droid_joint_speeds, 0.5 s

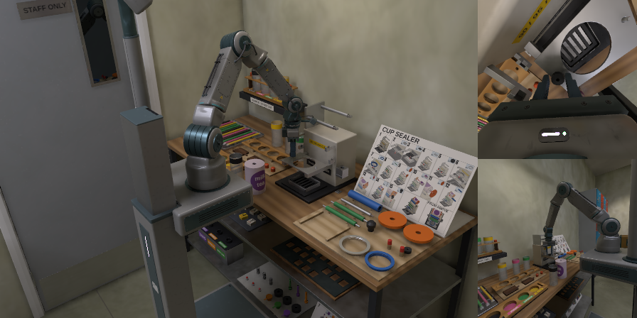R joints -30 41 -27 111 31 35 21, 530 73 909, 0 0 -100, -62 -79 0, 32. Torso joints 588. Base. Camera -618 -1255 1785, 49 75 -46, 82 -57 -7

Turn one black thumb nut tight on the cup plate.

[0.38, -0.08, 0.49, -0.01, -0.57, -0.09, -1.57, 0.71, 0.001, 0.000, 0.000, 0.000]
